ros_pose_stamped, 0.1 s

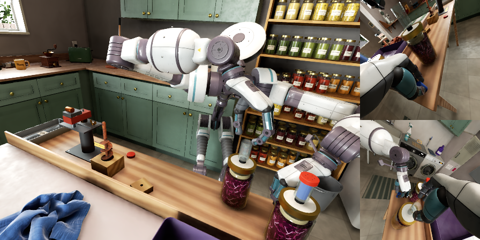R 714 -38 272, 0 3 -100, 72 69 2, 45, tips 22 25 154, 29 91 155, 6 90 154. L 741 113 52, 0 -2 -100, -33 95 -2, 14, tips 21 -39 153, 30 -73 155, 5 -75 154. Camera 1233 -229 532, -91 -4 -41, -7 100 7
right_pose: {position: {x: 0.7140, y: -0.0380, z: 0.2724}, orientation: {x: -0.391, y: -0.920, z: -0.015, w: 0.004}}
right_gripper: {position: 0.0452}
right_thumb: {thumb_x: 0.0216, thumb_y: 0.0249, thumb_z: 0.1538}
right_index: {index_x: 0.0293, index_y: 0.0914, index_z: 0.1551}
right_middle: {middle_x: 0.0056, middle_y: 0.0896, middle_z: 0.1542}
left_pose: {position: {x: 0.7414, y: 0.1127, z: 0.0519}, orientation: {x: 0.165, y: -0.986, z: 0.009, w: 0.002}}
left_gripper: {position: 0.0142}
left_thumb: {thumb_x: 0.0212, thumb_y: -0.0391, thumb_z: 0.1530}
left_index: {index_x: 0.0300, index_y: -0.0726, index_z: 0.1547}
left_middle: {middle_x: 0.0055, middle_y: -0.0748, middle_z: 0.1544}

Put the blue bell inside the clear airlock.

right_pose: {position: {x: 0.7140, y: -0.0379, z: 0.2724}, orientation: {x: -0.391, y: -0.920, z: -0.015, w: 0.004}}
right_gripper: {position: 0.0663}
right_thumb: {thumb_x: 0.0206, thumb_y: -0.0041, thumb_z: 0.1538}
right_index: {index_x: 0.0233, index_y: 0.1224, index_z: 0.1550}
right_middle: {middle_x: 0.0076, middle_y: 0.0566, middle_z: 0.1172}
left_gripper: {position: 0.0005}
left_thumb: {thumb_x: 0.0224, thumb_y: -0.0466, thumb_z: 0.1514}
left_index: {index_x: 0.0297, index_y: -0.0673, index_z: 0.1530}
left_middle: {middle_x: 0.0056, middle_y: -0.0725, middle_z: 0.1534}
